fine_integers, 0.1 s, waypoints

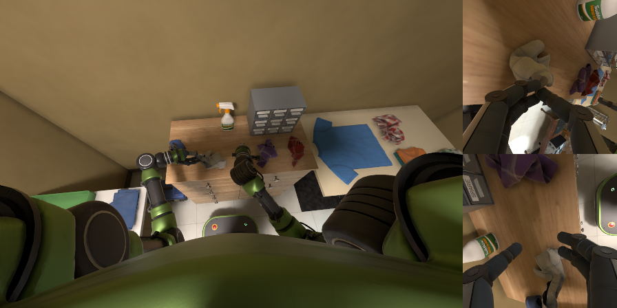R 435 -83 306, 38 -5 -92, -92 11 -38, 50, tips 0 -34 145, 12 33 146, -12 33 146. L 460 148 277, 23 -61 -76, 27 -71 65, 0, tips 0 4 145, 12 -7 146, -12 -5 147. Base. Camera 95 -5 1015, 45 -4 -89, -8 -100 0
43548,-8269,30636,-18919,21386,-4262,5016,0,-3424,14546,1151,3298,14647,-1152,3306,14631,46038,14796,27732,24017,4410,1600,0,0,353,14480,1152,-704,14603,-1152,-547,14690,0,0,0

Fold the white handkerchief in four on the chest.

43783,-7047,29745,-19119,21584,-3978,5043,0,-3518,14532,1151,3356,14654,-1151,3293,14637,45193,18336,25129,24527,4169,1414,0,0,-1689,13287,1151,827,13876,-1152,1123,13769,3,-17,-3
